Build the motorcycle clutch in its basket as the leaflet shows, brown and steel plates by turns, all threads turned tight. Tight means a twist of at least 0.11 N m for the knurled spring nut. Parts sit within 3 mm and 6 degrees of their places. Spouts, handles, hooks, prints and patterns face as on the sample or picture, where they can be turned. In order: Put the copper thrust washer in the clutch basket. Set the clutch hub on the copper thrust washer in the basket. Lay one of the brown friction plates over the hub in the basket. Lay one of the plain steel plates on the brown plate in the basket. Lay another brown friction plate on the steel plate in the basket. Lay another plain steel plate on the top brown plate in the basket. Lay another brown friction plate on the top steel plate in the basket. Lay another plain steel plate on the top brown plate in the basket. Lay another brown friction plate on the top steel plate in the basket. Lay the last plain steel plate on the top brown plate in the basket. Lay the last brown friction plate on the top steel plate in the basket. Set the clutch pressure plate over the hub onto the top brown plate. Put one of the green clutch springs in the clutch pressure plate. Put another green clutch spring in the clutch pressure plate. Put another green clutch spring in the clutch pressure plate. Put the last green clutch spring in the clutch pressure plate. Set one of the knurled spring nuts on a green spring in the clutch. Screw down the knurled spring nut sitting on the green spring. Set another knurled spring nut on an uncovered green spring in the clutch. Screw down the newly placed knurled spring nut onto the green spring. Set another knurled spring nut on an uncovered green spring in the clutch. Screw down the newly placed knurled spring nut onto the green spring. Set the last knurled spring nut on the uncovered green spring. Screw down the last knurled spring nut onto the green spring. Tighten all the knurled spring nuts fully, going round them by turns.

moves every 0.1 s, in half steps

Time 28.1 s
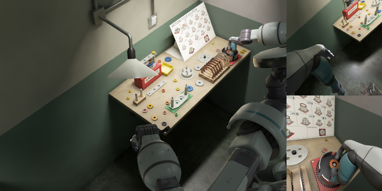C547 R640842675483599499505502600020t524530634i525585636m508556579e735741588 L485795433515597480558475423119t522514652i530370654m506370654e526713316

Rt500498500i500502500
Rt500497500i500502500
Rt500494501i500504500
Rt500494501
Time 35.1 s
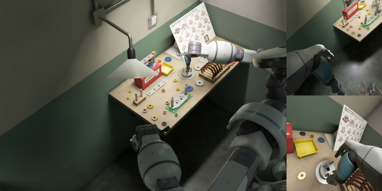C547 R556831632500600499501501600054t522507653i522608655m508554593e670792594 L485795433515597480558475423119t522514652i530370654m506370654e526713316

Re490538476
hold
R502500501
hold
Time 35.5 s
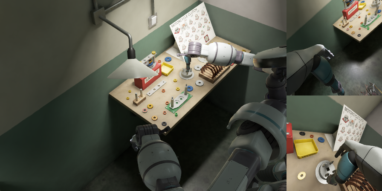C547 R556831632500600500501500600054t522507653i522608655m508554593e669797591 L485795433515597480558475423119t522514652i530370654m506370654e526712316

hold
hold
R500516500
R500532500502502499500
R499538498
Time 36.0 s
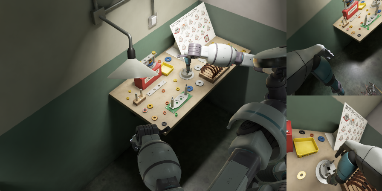C547 R557835632501600500501500600054t522507653i522608655m508554593e669798590 L485795433515597480558475423119t522514652i530370654m506370654e526712316

R498532499
R500528500
R500522500
R500512500
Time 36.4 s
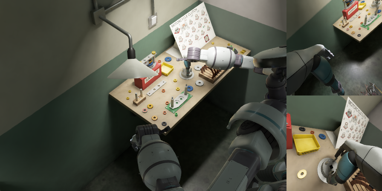C547 R556841632501600501502499600054t522507653i522608655m508554593e669800589 L485795433515597480558475423119t522514652i530370654m506370654e526712316

hold
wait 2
Rt500504500i500496500
Rt500505500i500495500
Rt500505500
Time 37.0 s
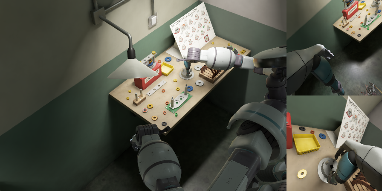C547 R556841632501600501502499600049t522510653i522605655m508554593e669801589 L485795433515597480558475423119t522514652i530370654m506370654e526712316

Rt500505500i500495500
Rt500504500i500495500
Rt500504500i500495500
Rt500499500i500495500
R500500500i499500500
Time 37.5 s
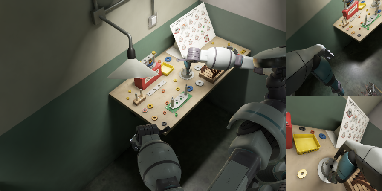C547 R556841632501600501502499600044t522513653i521599655m508554593e669801589 L485795433515597480558475423119t522514652i530370654m506370654e526712316

Rt500507500i500494500m500500499
Rt500515499i501487499m500499496
Rt501520498i503481498
Rm500500496
Rt501521498i502480497m500500496
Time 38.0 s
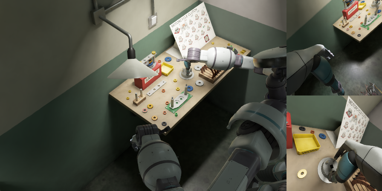C547 R556841632501600501502499600040t522515653i522598655m508554588e669801589 L485795433515597480558475423119t522514652i530370654m506370654e526712316

Rm500500496
Rm500500496
Rm500500496
hold
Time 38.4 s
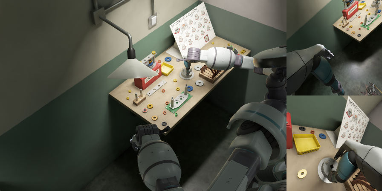C547 R556841632501600501502499600040t521516653i521598655m508554583e669801589 L485795433515597480558475423119t522514652i530370654m506370654e526712316

R500494500m500500496
R500484500
R505470518
R517456550m500502498
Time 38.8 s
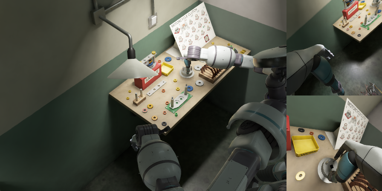C547 R557837634501600501502499600040t521515654i521598655m508554580e669800589 L485795433515597480558475423119t522514652i530370654m506370654e526713316

R529446581e520460524
R538442600e523452527
R551444608499498502500e530454525
R563456603e542460520
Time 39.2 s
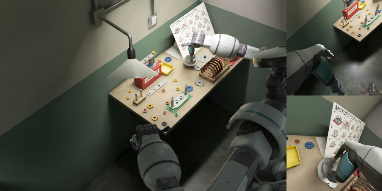C547 R566827656501600500501500600041t521516654i521598655m508556579e674791594 L485795433515597480558475423119t522514652i530370654m506370654e526712316

R579464595e556464514
R593472584502498501500e568466509
R604480573e580466504
R614492561502498501500e588468498
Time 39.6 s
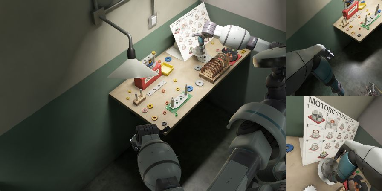C547 R587823673501600500499500600041t521516654i521598655m508556579e688783597 L485795433515597480558475423119t522514652i530370654m506370654e526712316

R618494552502498501500e596466492
R622496540e599460488
R624496524500498500500e607454482
R627496505e615442476
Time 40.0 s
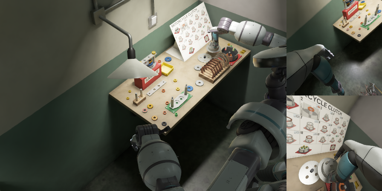C547 R613823681501600501498499600041t521516654i521598655m508556579e709775594 L485795433515597480558475423119t522514652i530370654m506370654e526712316

R625498485e616428470
R616498470e613412467
R594498468500500500500e591410472
R567500475
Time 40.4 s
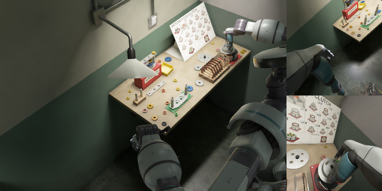C547 R636824675501600502498498600041t521516654i521598655m508556579e733758587 L486795433515597480558475423119t522514652i530370654m506370654e526713316

R539496486
hold
hold
R500496500
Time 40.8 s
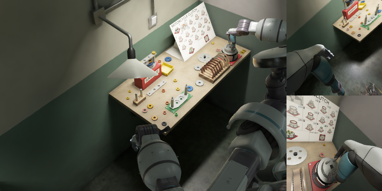C547 R639824674501600501498499600041t521516654i521598655m508556579e737751586 L485795433515597480558475423119t522514652i530370654m506370654e526713316

hold
hold
hold
hold
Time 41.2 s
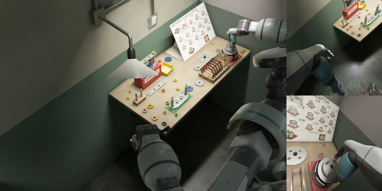C547 R639824674501600501498499600041t521516654i521598655m508556579e737751586 L485795433515597480558475423119t522514652i530370654m506370654e526713316

hold
hold
R502504501500498500500
R501512502498498499500
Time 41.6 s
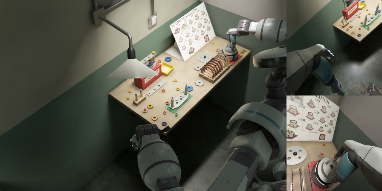C547 R640825675501600501497499600041t521516654i521598655m508556579e737751586 L485795433515597480558475423119t522514652i530370654m506370654e526713316

R501516502498498499500
R500516500
R501516498
R499516498
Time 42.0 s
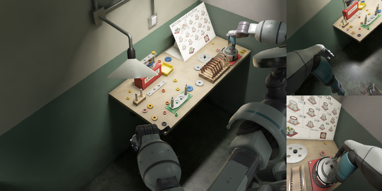C547 R640829675501600500496500600041t521516654i521598655m508556579e736753586 L485795433515597480558475423119t522514652i530370654m506370654e526713316

R500518500
R500520500
R500520500
R500518500
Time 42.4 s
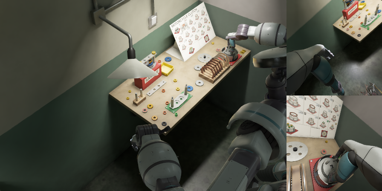C547 R640834675501600500496500600041t521516654i521598655m508556579e736756586 L485795433515597480558475423119t522514652i530370654m506370654e526713316

R501510498
hold
hold
hold
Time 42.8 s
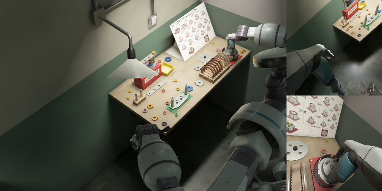C547 R640835675501600500496500600041t521516654i521598655m508556579e735757586 L485795433515597480558475423119t522514652i530370654m506370654e526713316

hold
R500498500t501510499i501490499
Rt501500500i500499500
Rt500499500i500501500
hold
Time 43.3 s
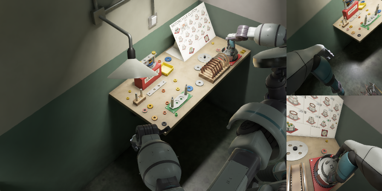C547 R640835675501600500496500600043t522514654i521599655m508556579e735757586 L485795433515597480558475423119t522514652i530370654m506370654e526713316

Rt499500500i500501500
Rt499499500i500501500
Rt499496500i500505500m500500501
Rt500495500i501506500m500499506
Rt500497500i500504500m500500507
